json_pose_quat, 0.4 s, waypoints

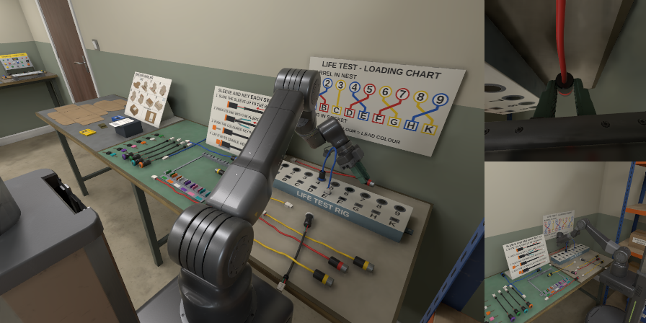R 750 -85 57, 2 -69 -73, 100 -5 8, 22. Base. Camera -144 -256 605, 65 56 -51, 64 -76 -2
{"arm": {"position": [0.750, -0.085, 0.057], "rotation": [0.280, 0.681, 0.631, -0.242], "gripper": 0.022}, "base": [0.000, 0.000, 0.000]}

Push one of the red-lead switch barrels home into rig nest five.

{"arm": {"position": [0.693, -0.085, 0.167], "rotation": [0.136, 0.820, 0.535, -0.151], "gripper": 0.000}}
